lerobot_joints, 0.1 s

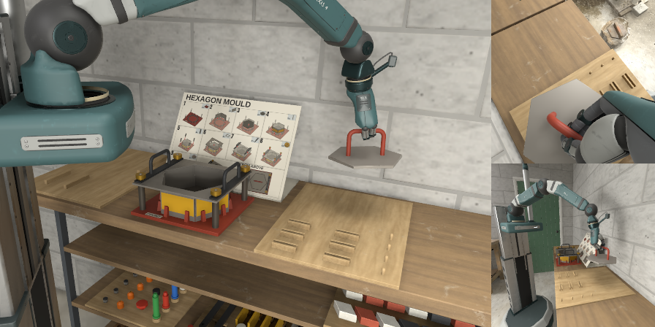R joints -18 61 62 43 128, 745 234 250, 39 62 -68, -13 -70 -70, 0, tips 17 48 120, 22 56 125, 6 47 123. Torso joints 868. Base. Camera 187 -750 553, 21 91 -35, 98 -22 3
{"j1.pos": -17.5, "j2.pos": 61.2, "j3.pos": 61.8, "j4.pos": 43.0, "j5.pos": 128.4, "grip.pos": 0, "thumb_x.pos": 17.0, "thumb_y.pos": 48.5, "thumb_z.pos": 119.7, "index_x.pos": 21.8, "index_y.pos": 55.9, "index_z.pos": 125.4, "middle_x.pos": 6.2, "middle_y.pos": 47.2, "middle_z.pos": 122.9, "t1.pos": 868.3, "forward.pos": 0.0, "left.pos": 0.0, "turn_left.pos": 0.0}

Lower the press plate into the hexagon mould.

{"j1.pos": -17.1, "j2.pos": 57.8, "j3.pos": 66.6, "j4.pos": 46.8, "j5.pos": 119.8, "grip.pos": 0, "thumb_x.pos": 19.5, "thumb_y.pos": 71.2, "thumb_z.pos": 106.3, "index_x.pos": 18.9, "index_y.pos": 30.0, "index_z.pos": 112.7, "middle_x.pos": 4.7, "middle_y.pos": 38.8, "middle_z.pos": 118.4, "t1.pos": 868.8, "forward.pos": 0.3, "left.pos": 0.0, "turn_left.pos": 0.0}
